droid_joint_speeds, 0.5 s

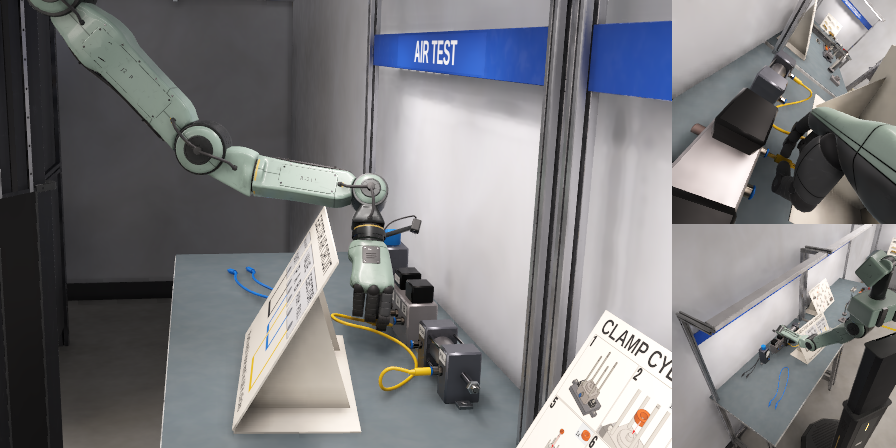R joints -19 37 45 -32 -82 89, 709 108 40, -6 7 -100, 40 -91 -9, 0, tips 23 43 128, 27 67 130, 8 55 75, -14 52 67. Torso joints 830. Base. Camera 1204 -1321 565, -37 91 -21, 92 38 3

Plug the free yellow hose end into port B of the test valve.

[0.00, 0.07, -0.13, -0.01, 0.04, 0.04, 1.00, 0.003, 0.010, -0.004, 0.001, -0.008, -0.006, 0.000, -0.001, 0.003, 0.000, 0.000, 0.000, 0.000, 0.000, 0.000, 0.000]
